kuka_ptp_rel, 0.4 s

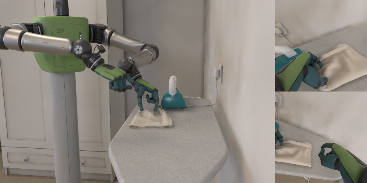R joints 87 32 -96 71 90 -36 16, 714 -97 1005, 3 24 -97, 89 44 14, 0, tips 33 78 94, 29 110 121, 6 40 64, -10 37 59, -22 38 54. L joints 70 27 -87 92 30 -83 122, 639 99 913, 25 -23 -94, -70 -71 -1, 26, tips 15 -18 125, 15 -75 126, 6 -44 74, -11 -40 66, -21 -39 59. Camera 1581 -724 1219, -76 62 -18, 63 78 -1

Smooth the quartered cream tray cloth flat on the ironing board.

L: PTP_REL {A1 -0.11, A2 -0.14, A3 -1.27, A4 -0.92, A5 0.24, A6 1.42, A7 0.74}
L: SET_ring({ring_x 1.2, ring_y 0.1, ring_z -0.2})
L: SET_little({little_x -0.2, little_y 0.0, little_z 1.1})
